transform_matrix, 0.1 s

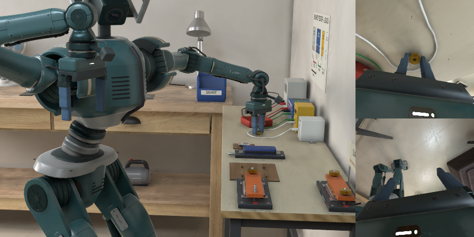R 262 -392 1096, 0 0 -100, 0 -100 0, 110. L 232 729 818, 0 1 -100, -28 -96 -1, 29. Base. Camera 1087 -1417 1362, -48 85 -21, 87 50 1
right matrix: 1.000 0.000 0.000 0.262 0.000 -1.000 0.000 -0.392 0.000 0.000 -1.000 1.096; gripper: 0.110
left matrix: 0.960 -0.280 0.004 0.232 -0.280 -0.960 0.006 0.729 0.002 -0.007 -1.000 0.818; gripper: 0.029
base: 0.000 0.000 0.000

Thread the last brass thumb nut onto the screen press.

right matrix: 1.000 0.000 0.000 0.262 0.000 -1.000 0.001 -0.392 0.000 -0.001 -1.000 1.096
left matrix: 0.960 -0.280 0.003 0.232 -0.281 -0.960 0.008 0.729 0.001 -0.008 -1.000 0.820; gripper: 0.021
